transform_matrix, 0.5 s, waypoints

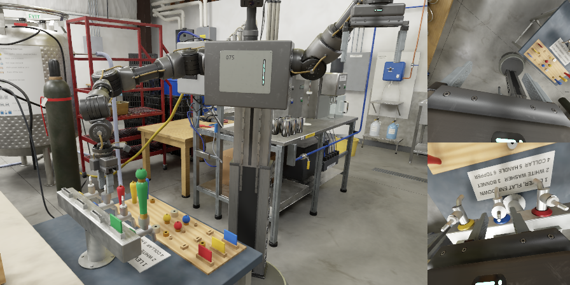R 539 -399 219, 0 0 -100, 41 91 0, 48. L 494 397 671, 0 0 -100, 0 -100 0, 110. Base. Camera 1350 267 655, -92 -30 -26, -31 95 1
right matrix: -0.913 0.409 0.004 0.539 0.409 0.913 -0.001 -0.399 -0.004 0.001 -1.000 0.219; gripper: 0.048
left matrix: 1.000 0.000 0.000 0.494 0.000 -1.000 0.000 0.397 0.000 0.000 -1.000 0.671; gripper: 0.110
base: 0.000 0.000 0.000

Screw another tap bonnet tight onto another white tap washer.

right matrix: -0.855 -0.519 -0.002 0.470 -0.519 0.855 0.004 -0.348 0.000 0.004 -1.000 0.259
left matrix: 1.000 0.000 0.001 0.494 0.000 -1.000 0.000 0.397 0.001 0.000 -1.000 0.671
base: -0.001 0.000 0.000
